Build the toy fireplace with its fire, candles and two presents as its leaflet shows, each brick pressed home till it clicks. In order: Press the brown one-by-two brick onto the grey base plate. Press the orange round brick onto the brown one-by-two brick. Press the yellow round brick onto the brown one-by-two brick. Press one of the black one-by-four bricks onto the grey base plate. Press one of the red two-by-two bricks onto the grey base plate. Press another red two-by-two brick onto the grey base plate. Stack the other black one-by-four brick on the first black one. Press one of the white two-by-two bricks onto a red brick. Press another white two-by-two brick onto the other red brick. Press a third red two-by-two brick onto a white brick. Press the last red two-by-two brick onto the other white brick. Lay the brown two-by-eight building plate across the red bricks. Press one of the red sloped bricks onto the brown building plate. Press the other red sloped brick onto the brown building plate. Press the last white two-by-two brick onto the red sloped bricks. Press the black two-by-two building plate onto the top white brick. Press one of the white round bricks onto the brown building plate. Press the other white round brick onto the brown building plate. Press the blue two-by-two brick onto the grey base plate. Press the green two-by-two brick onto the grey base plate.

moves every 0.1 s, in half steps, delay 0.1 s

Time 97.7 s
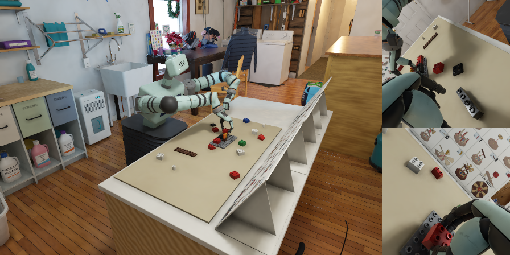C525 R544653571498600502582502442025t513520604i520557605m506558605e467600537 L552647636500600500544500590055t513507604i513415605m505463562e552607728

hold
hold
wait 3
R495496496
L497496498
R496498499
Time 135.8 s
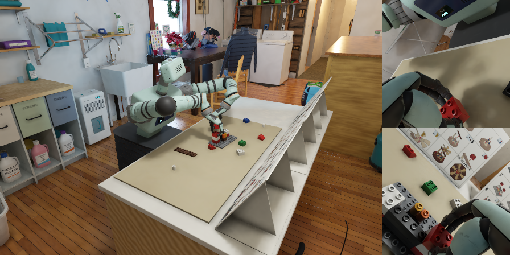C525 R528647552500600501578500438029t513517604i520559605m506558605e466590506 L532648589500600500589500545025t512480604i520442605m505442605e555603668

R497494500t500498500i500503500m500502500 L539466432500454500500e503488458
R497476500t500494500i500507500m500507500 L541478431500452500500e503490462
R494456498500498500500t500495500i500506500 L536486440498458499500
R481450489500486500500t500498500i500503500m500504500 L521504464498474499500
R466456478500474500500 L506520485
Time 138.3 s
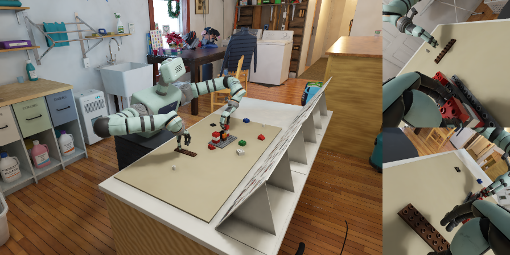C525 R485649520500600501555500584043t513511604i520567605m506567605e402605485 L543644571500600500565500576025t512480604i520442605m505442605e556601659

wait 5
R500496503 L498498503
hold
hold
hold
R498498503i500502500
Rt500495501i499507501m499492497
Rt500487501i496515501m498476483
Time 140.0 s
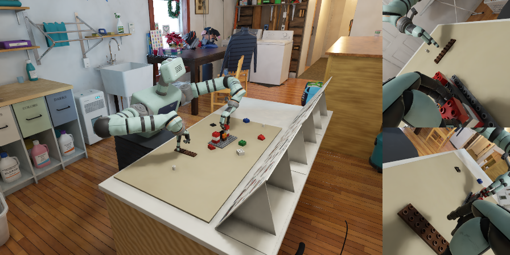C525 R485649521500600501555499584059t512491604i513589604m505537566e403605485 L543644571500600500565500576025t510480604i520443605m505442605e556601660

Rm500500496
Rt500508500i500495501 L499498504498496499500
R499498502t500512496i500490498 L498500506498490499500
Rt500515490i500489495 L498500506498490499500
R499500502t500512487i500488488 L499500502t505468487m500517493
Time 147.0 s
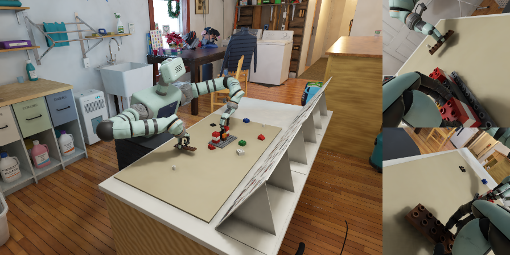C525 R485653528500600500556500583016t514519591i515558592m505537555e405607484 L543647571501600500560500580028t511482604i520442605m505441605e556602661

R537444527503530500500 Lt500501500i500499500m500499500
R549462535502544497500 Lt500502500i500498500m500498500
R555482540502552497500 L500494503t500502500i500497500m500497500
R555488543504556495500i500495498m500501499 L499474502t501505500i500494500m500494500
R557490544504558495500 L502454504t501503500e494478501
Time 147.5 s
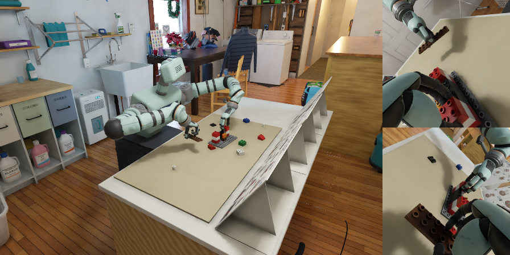C525 R499644537502600502585497553016t515519591i515558592m505537554e418606483 L543645571501600500560500580035t511486604i520438605m505437606e556601661

R557490544504558495500 L516448526500494500500t502502500
R557490544504558495500 L531452550500486500500
R557490544502558494500 L547476568499478502500
R557490544502558494500 L557498578500472500500t500502500i500497500m500498499
R557490544504558495500 L559508582502470501500t500504500i500496500m500496499
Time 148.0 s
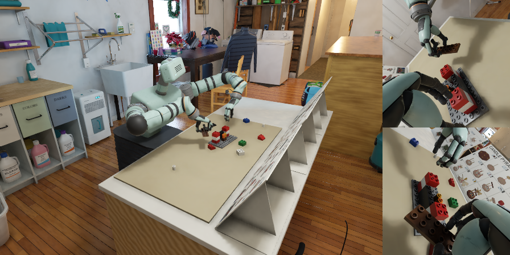C525 R516642548506600503600494500016t515519591i514558592m505538554e443602488 L553637585501600499547500588041t512488604i520434605m506434605e552598676

R558490542502558497500 L558508584502472501500m500497500
R557490544501558496500 L554506579502474501500
R555490543501558496500 L548506570500474500500
R552492538501556496500 L537504554501480498500
R545496533501548496500 L523500536503488500500
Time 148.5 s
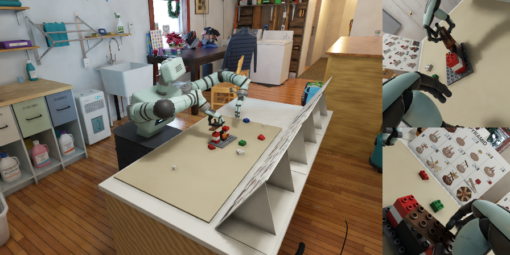C525 R532640560510599501585492448016t515519591i514558592m505538554e468589508 L568640605500600499524501597048t512491604i520431605m506431605e545599693

R529510521502530497500 L508498516
R513522509501512498500 L500498503500498500500
R502516501 L498496496
R497504500
hold
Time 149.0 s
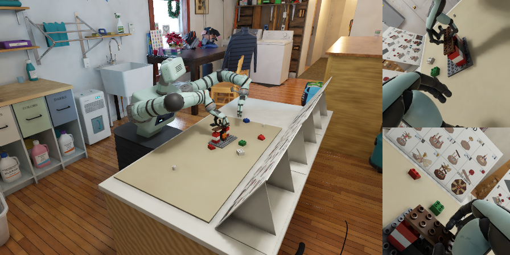C525 R537644563511599500577491437016t515519591i514558592m505538554e474589515 L570640607499600500521500598048t512491604i520431605m506431605e544599694

hold
Rt499502499
hold
R497498498 L497496498
R495496496 L495496496
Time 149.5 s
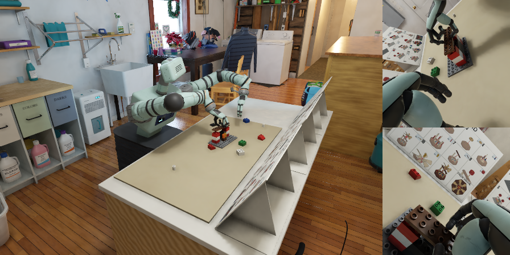C525 R537644563511599500577491437016t514519591i514558592m505538554e474589515 L569640607499600500521500598048t512491604i520431605m506431605e544599694

hold
hold
hold
R497498500512498501500
R498498499523494502500
R498502496516496502500
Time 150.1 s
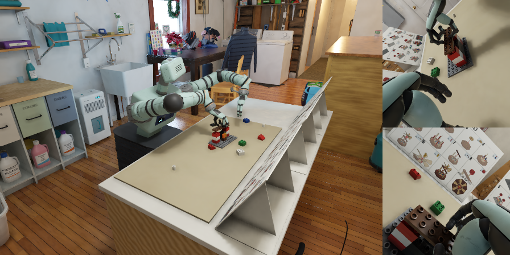C525 R537644563511599506578495437016t514519591i514558592m505538554e472591511 L569640607499600500521500598048t512491604i520431605m506431605e544599694

R497504498
R496500502501500498500
hold
hold
hold
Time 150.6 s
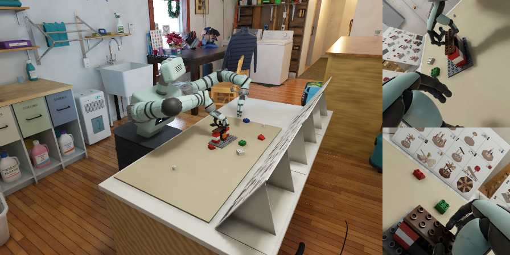C525 R536644563511599511578498438016t514519591i514558592m505538554e472592510 L569640607499600500521500598048t512491604i520431605m506431605e544599694

R498498499502500501500
R500500497503500502500
R500502497
R498504499
hold
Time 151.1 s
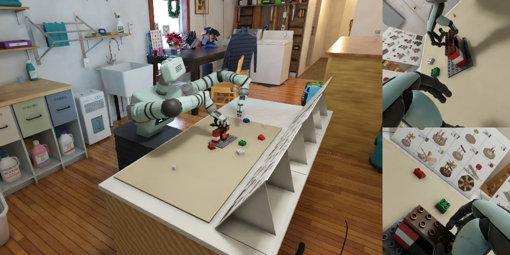C525 R537645562510599512578500438016t514519591i514558592m505538554e472593510 L569640607499600500521500598048t512491604i520431605m506431605e544599694

R497500498
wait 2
Rt499501499i501497499
R497498500i500499500
Rt500499500i500501500
R497496500t500498500i500501500
R497490500t500497500i500502500
R497484500t500504500i500497500m500499509
R497482498t500506500i500495500
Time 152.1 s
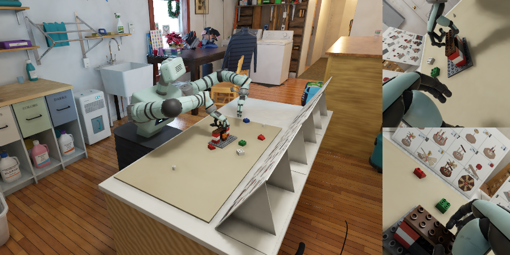C525 R537644563509599512578500438018t514517591i514559592m505537556e472592510 L569640607499600500521500598048t512491604i520431605m506431605e544599694

R497482498
R497490498496500502500i500495500
R497496498494502505500t500502500i500495500
R496500499493502507500t500502500i500495500
R495500496493502507500t501503500i501495500
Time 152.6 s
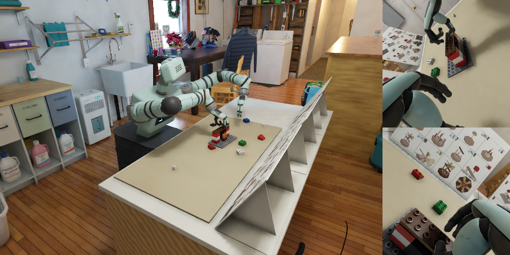C525 R537642562507599509578500437008t514523591i515552592m505536562e472590512 L569640607499600500521500598048t512491604i520431605m506431605e544599694

R495500496491502506500t501504500i501495500
R495500496491502506500i501495500
R495500496493502507500t500503499i501495499
R495500496494500505500t499504499i500496499
R497504498496500502500t500504500
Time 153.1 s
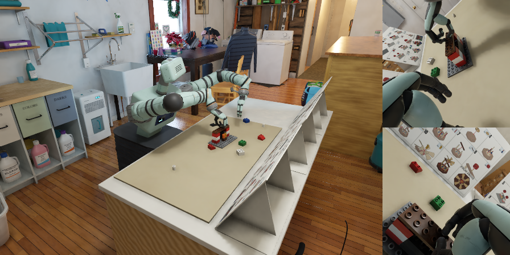C525 R536643561500600501577501436000t515528591i516544592m505537563e474588515 L569640607499600500521500598048t512491604i520431605m506431605e544599694

R497510500t500504500
R497520500t500504500i500499500
R497532500
R500536497t500502502
R501532496500500503500
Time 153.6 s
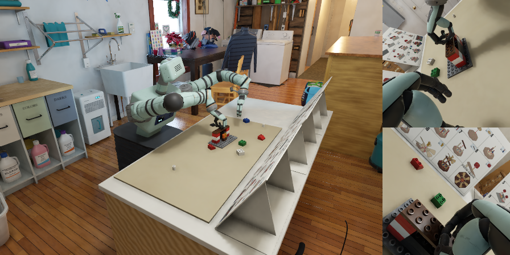C525 R535646561501600500577499436000t514534588i516543591m505537563e475589515 L569639607500600500521500598048t512491604i520431605m506431605e544599694

R501532496
R501528496
R501512496t501496503i500501501
R501490496t501500501i501498499m500500499
R501462496t501505499i501494497m500500497
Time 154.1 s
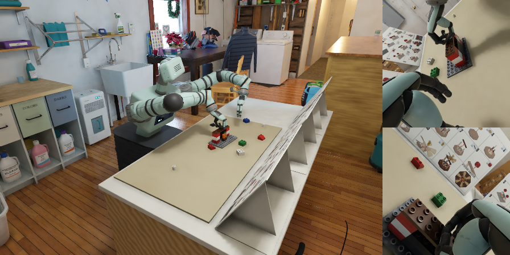C525 R535646561499600500577501436000t515533588i516543590m505537563e475589515 L569640607499600500521500598048t512491604i520431605m506431605e545599694

R497440500t501509496i501491495
R492452504t501509496i501491495m500500497
Rt501510495i501491494m500500497
Ri501490494
Rm500500497
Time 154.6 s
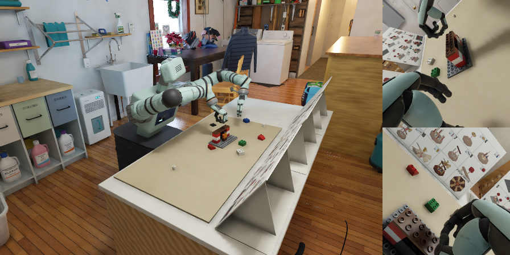C525 R535637561500600500577500436000t515533589i517542591m505537558e472584516 L569640607500600500521500598048t512491604i520431605m506431605e544599694

hold
Rt502511494m500500497
R496496499t501507497i501494496 Lt500499500
R488498486500498500500t500503499i500498498m500500499 L500498493500490500500
R479500468500496500500t498490502i498513501m500500502 L504500481500478500500
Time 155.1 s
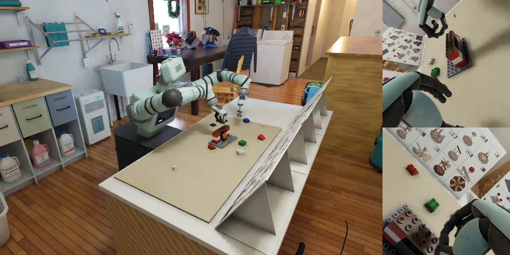C525 R535637560499600500577500436000t514533590i516542591m505537554e471584515 L569640607499600500520500598047t512491604i520431605m506431605e544599694

R467500447500492500500t497479502i497525501m500500506 L508502469500464500500
R456500428500490500500t498478502i497522501m500500505 L511504461500454500500
R450500419500490500500i498517499m500500505 L513504458501448498500
R449500416500488500500t500493499i499508499m500500503 L515504456500444497500
R449500416500488500500t501497499 L513504455498442499500
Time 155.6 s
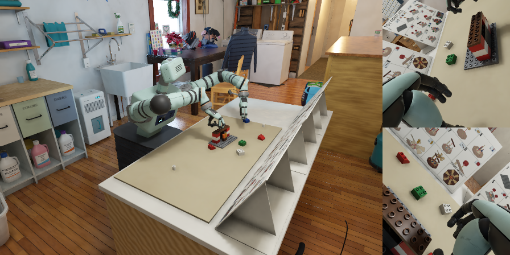C525 R525638543500600500582500443028t512511592i513568592m505536561e454589497 L573641597499600500480499598047t512490604i520431605m506431605e547598689

R448502415500488500500m500500501 L515504456498442499500
R448502415499488502500 L515504459500442497500
R448500415499488502500 L511502464501442498500e516482445
R447500417500488500500 L509502467501442498500
R448500415500488500500 L510502470500442497500
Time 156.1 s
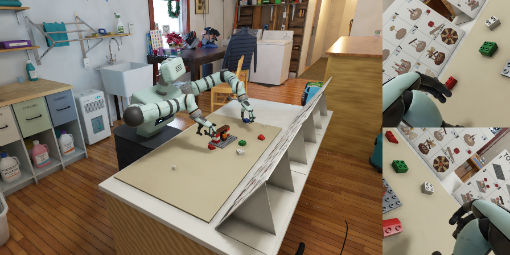C525 R511639519500600500589500454031t513509591i513570592m505536562e425596486 L577643586499600500431499572047t512490604i520431605m506431605e551594675

R452500420499490502500 L510502473500442497500
R454500427499490502500 L511502471501442498500
R465500443500492500500 L511502471501442498500
R475500460500494500500 L511502471501442498500
R486498478 L510502473501442498500
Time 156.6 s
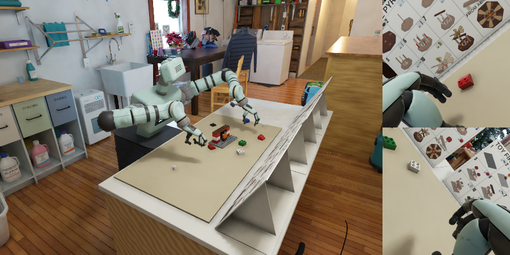C525 R499640500501600500593499462031t513509591i513570592m505536562e404598487 L581645577499600500403499525047t512490604i520431605m506431605e553590656

R495496494 L510502473501442498500
L511502471500442497500
L511502471500442497500
L508502471501444498500
L508502471500444500500
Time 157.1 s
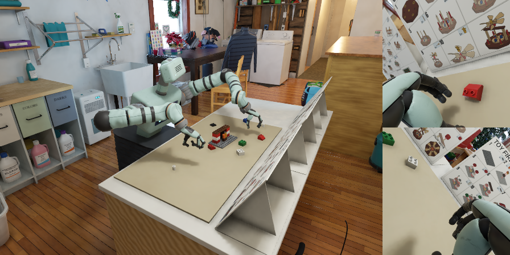C525 R498640497500600500593500463031t513509591i513570592m505536562e403598487 L584646569500600500405500470047t512490604i520431605m506431605e548587633

L510502473500446500500
L510502475501448498500
L507500480500458497500
L504498488500472497500
L502498497498486499500
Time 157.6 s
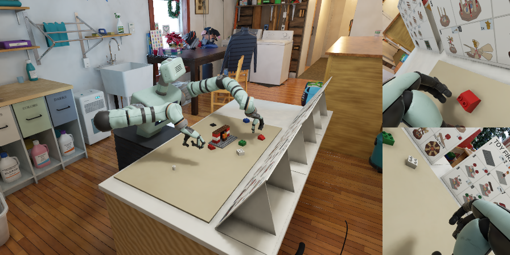C525 R498640497500600500593500463031t513509591i513570592m505536562e404598487 L587647561500600500428500430047t512490604i520431605m506431605e540593613

L499498502498496499500
hold
L498498503500500500500
hold
hold
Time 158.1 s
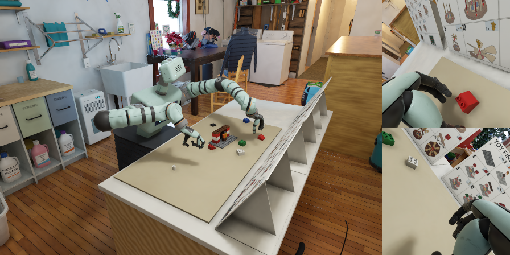C525 R498640498500600500593500463031t513509591i513570592m505536562e403598487 L587647561500600500432500427047t512490604i520431605m506431605e540594612

hold
R499496504 L498496506
R500496507 L500496510
hold
R501496506
hold
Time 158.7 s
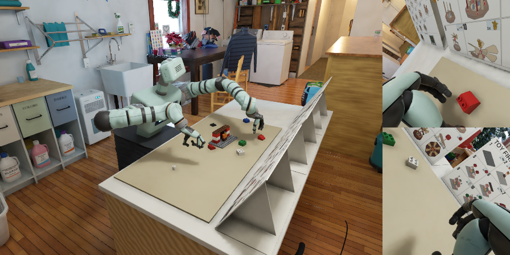C525 R498640498500600500593500463031t513509591i513570592m505536562e404598487 L587647562500600500432500427047t512490604i520431605m506431605e540593613

hold
L501500506
L513510509
L525522513
L529532514
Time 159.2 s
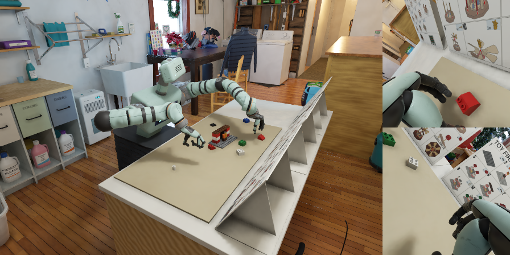C525 R498640498500600500593500463031t513509591i513570592m505536562e404598487 L589649562500600500432500427047t512490604i520431605m506431605e541596613

L526536512t500497500i500503500m500503500
L514532508t500495500i500505500m500505500
L504526505t500495500i500505500m500505500
L499514504t500496500i500505500m500505500
Lt500496500i500505500m500505500
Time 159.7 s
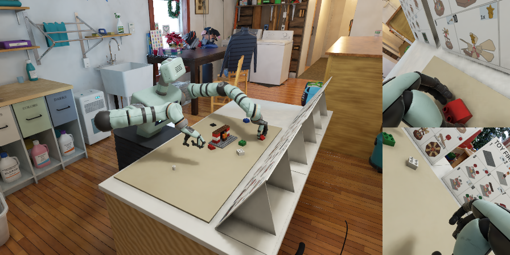C525 R498640498500600500593500463031t513509591i513570592m505536562e404598487 L594659564500600500432500427038t512486604i520435605m506435605e543602613

Li500505500m500505500
Lt500496500i500505500m500505500
Lt500496500i500505500m500505500
Lt500501500i500501500m500501500
Lt501488498i499505499m500505498
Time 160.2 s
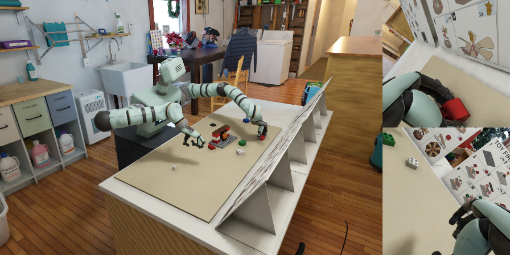C525 R498640498500600500593500463031t513509591i513570592m505536562e404598487 L594659564500600500432500427029t512483605i520442606m506442606e543602613

Lt502475493i498511497m499511496
L496494505t504467487i498516494m499515493
L496472505t503469488
L493448503500504500500t503468487i498518494m499517493
L473438500500516500500
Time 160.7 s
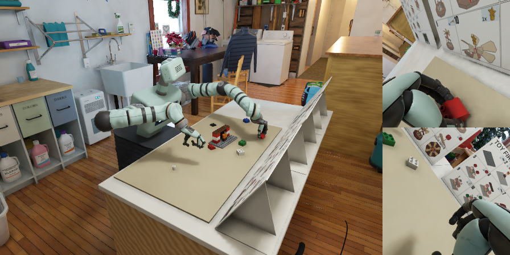C525 R498640498500600500593500463031t513509591i513570592m505536562e404598487 L594653564500600500431500428025t513480604i520442605m505442605e542598613

L450440501500530500500
L434454499500544500500e503440547
L424472496499554502500
L419480496500558503500
L418482495500560503500
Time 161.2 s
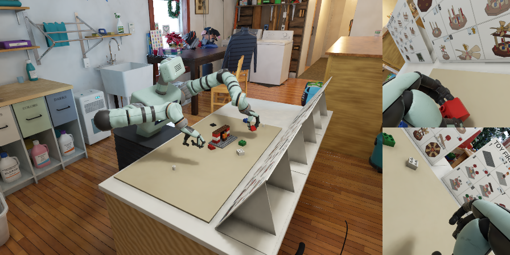C525 R498640498500600500593500463031t513509591i513570592m505536562e404598487 L576643562501600500407501464025t512480604i520442605m504442605e544583627

L419482493500558503500
L420482494500558503500
L419482496500560503500
L419480496500560503500
L419480496499560502500
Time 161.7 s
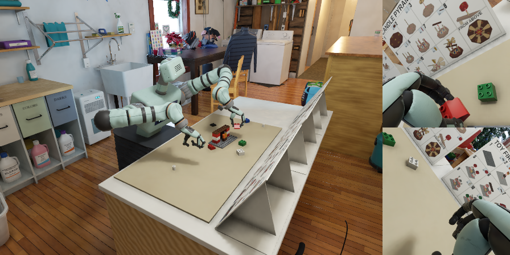C525 R498640498500600500593500463031t513509591i513570592m505536562e404598487 L554638560500600500402500520025t512480604i520442605m504442605e546580638

L418482495499558502500
L423484494500556503500
L432488495500550503500
L454504499499532502500
L476520500499516502500
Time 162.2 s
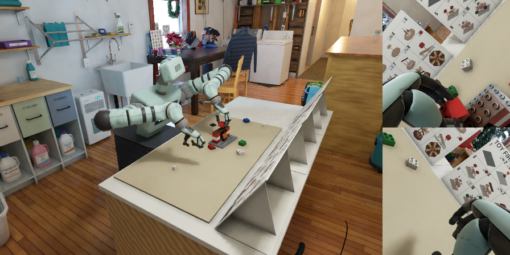C525 R498640498500600500593500463031t513509591i513570592m505536562e404598487 L535636559500600500421500561025t512480604i520442605m504442605e547581641

L490516500
hold
hold
hold
L498502503500502500500
L498506503501504498500
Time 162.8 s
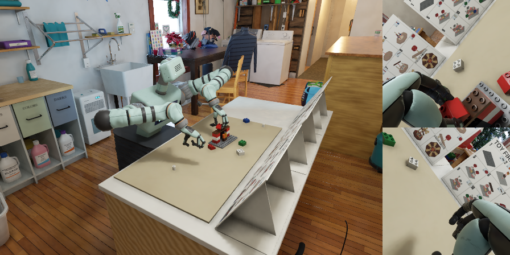C525 R498640498500600500593500463031t513509591i513570592m505536562e404598487 L534639559499600500423500564025t512480604i520442605m504442605e548583641

L499506502
L500504503
L500506503
L500508503
L499516502
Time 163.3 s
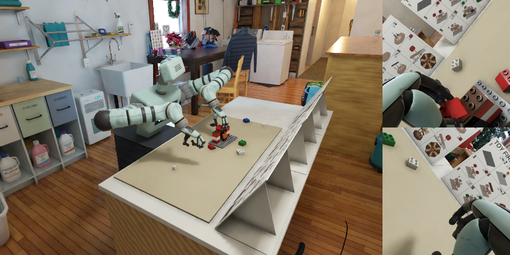C525 R498640498500600500593500463031t513509591i513570592m505536562e404598487 L534641559500600500424500565025t512480604i520443605m504443605e549584641

L499522502
hold
hold
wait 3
Rt500499503i500502504m500500504
Rt501494509i502508510m499504519
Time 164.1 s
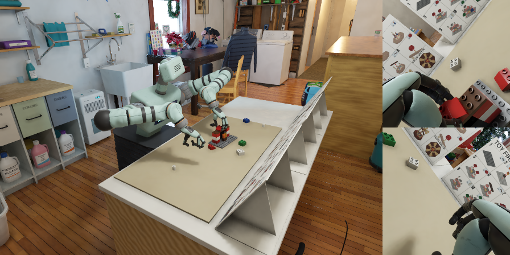C525 R498640498500600500593500463031t513509591i513570592m505536562e404598487 L534642558500600500424500565025t512480604i520443605m504443605e549585640

Rt502487512i504515512m499524537
Rt499483509i505514508m500544537
Rt500488503i505506503m501547522
Rt499494500i504503500m501529505
Rt499497500m501515500
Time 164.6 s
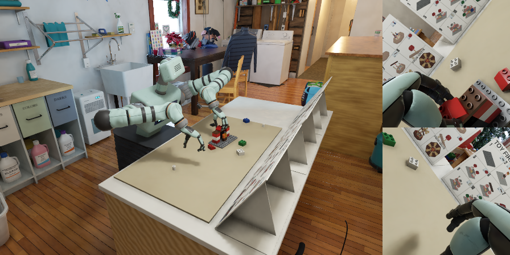C525 R498640498500600500593500463079t513492604i518587605m505580606e404598487 L534642558500600500424500565025t512481604i520443605m504443605e549585640

hold
hold
hold
L499506504t503475492i499513497m500512496
R502498504t500507501i500495501m500497499 L499498504t501491498i500505499m500504499
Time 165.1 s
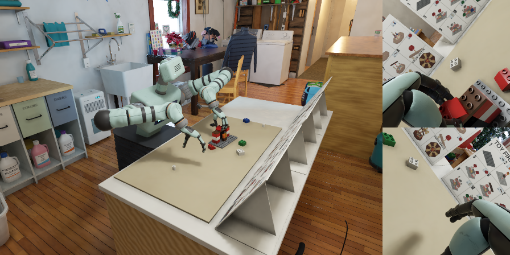C525 R498640498500600500593500463080t512490603i520589604m506590606e404598487 L534642559500600500424500565025t512481604i520442605m504442605e549585640

R511500518500508500500t500512501i500489501m500492499 L499498502t500501500i500499500m500499500
R520502537500516500500t500515501i500486501m500489500 L498498503t500501500
R531506557500524500500t500512500i500488500m500487500 Lt500501500i500498500m500498500
R536510570500532500500t500505500i500491500m500488500 L499494504t500501500i500498500m500498500
R538510580500536500500t500505500i500496500m500495500 L500476503t500506500i500494500m500495500
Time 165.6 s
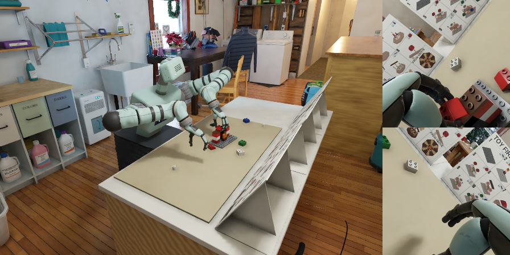C525 R506642511500600500583500444053t513506605i520571606m506573605e419598485 L534640559500600500424500565032t512484604i520439605m504439605e549584641

R538512584500538500500i500497500m500495500 L504458508i500493500m500493500
R533512588500538500500t500506500i500499500m500499500 L521464535498502499500t501504500i500496500m501496500
R527512589500538500500t500501500i500499500m500498500 L542482565498504499500t501501500
R522510585498534499500t500504500i500498500m500497500 L557496581500504500500m501500500
R515508575500530500500t500499500i500499500m500498500 L561506586t500502500i500497500m500497500
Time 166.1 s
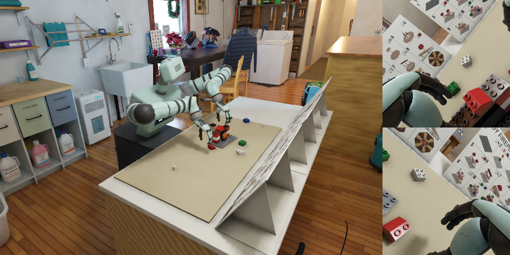C525 R513646532500600500561500421046t513511605i520569606m506570605e451590495 L543635570500600499425501566041t513488604i520434605m505434605e550584657

R509506556500524500500 L558508587502504501500t500503500i500496500m500496500
R503504537500516500500 L558508584i500497500
R499502519503508500500 L558508584500504500500
L557508581
R497498500500500500500 L556508580501502498500
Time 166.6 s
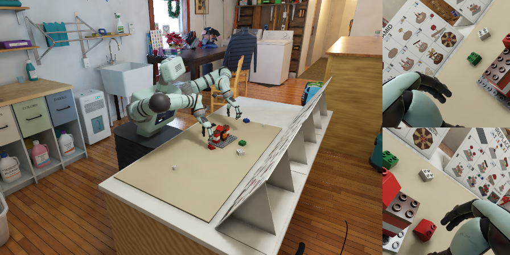C525 R515647541500600500550500413046t512510605i520568606m505569605e460585503 L560638594500600499428501569048t513491604i520431605m505430605e547593686

L550506574503504500500
L539504555
L526502536
L510500517
L500498503500500500500
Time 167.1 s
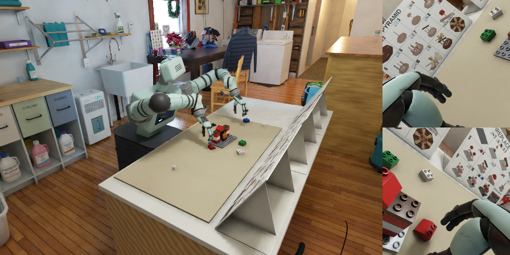C525 R515647541500600500550500413046t512510605i520568606m505569605e460585504 L569640607500600500429500570048t513491604i520431605m505430605e541595698

hold
hold
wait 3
R495498496 L495496496
hold
hold
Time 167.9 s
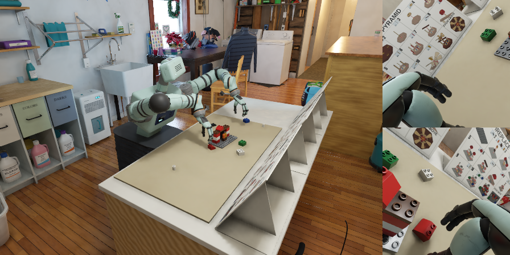C525 R515648541500600500550500413046t512510605i520568606m505569605e460585503 L569640607500600500429500570048t513491604i520431605m505430605e541595698

hold
R512510494 L498498499
R525524486
R527532483
R522536486t500502500i500497500m500497500
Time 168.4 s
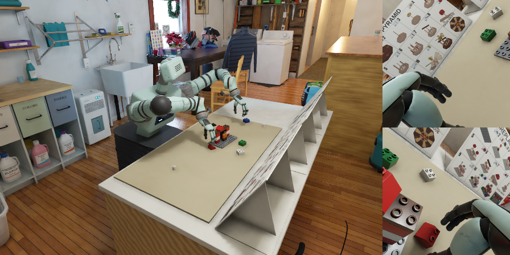C525 R520652538499600500550500413046t512510605i520568606m505569605e462590502 L569640607500600500429500570048t513491604i520431605m505430605e541595697

R510532493t500505500i500495500m500495500
R502526497m500495500
R497514500t500505500i500495500m500495500
Rt500504500i500495500m500495500
Rt500504500i500494500m500495500
